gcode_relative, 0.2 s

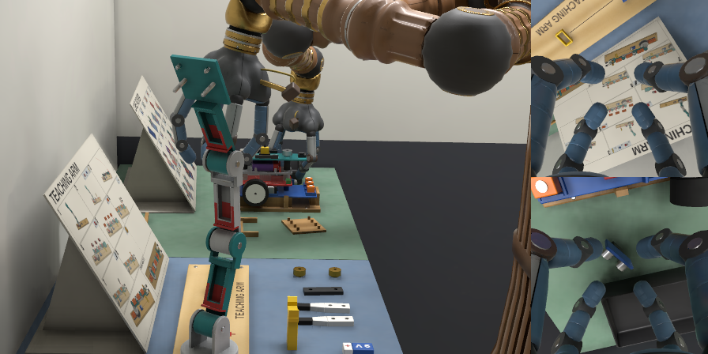R 482 -486 61, 12 -1 -99, 60 -80 8, 56, tips 0 -38 178, 38 0 179, 0 38 179, -38 0 179. L 620 352 297, 24 5 -97, -26 97 -2, 51, tips 0 35 179, 35 0 179, 0 -35 178, -35 0 179. Base. Camera 506 1751 652, 2 -96 -27, -100 -2 2

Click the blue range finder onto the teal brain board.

T1 G91 G1 X0.1 Y-0.3 Z-14.9 A0.0 B0.0 C0.0 S56.3
T2 G91 G1 X0.0 Y0.0 Z0.0 A0.0 B0.0 C0.0 S50.5
